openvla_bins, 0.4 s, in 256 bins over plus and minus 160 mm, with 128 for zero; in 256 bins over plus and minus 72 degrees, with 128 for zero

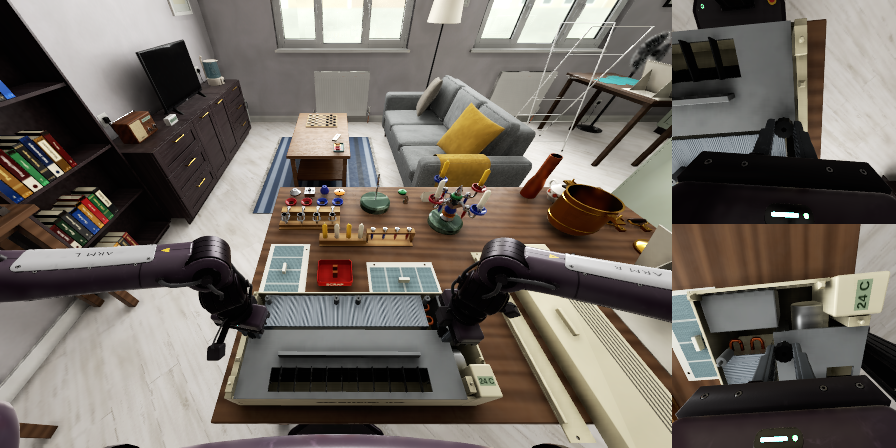R 278 275 578, 0 70 71, 0 71 -70, 24. L -213 275 576, 0 71 71, -99 -12 12, 26. Base. Head 0 45. Camera 754, 0 -70 -71

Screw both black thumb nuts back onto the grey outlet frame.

128 128 129 128 128 128 1 128 128 129 128 128 128 0 128 128 128 128 128
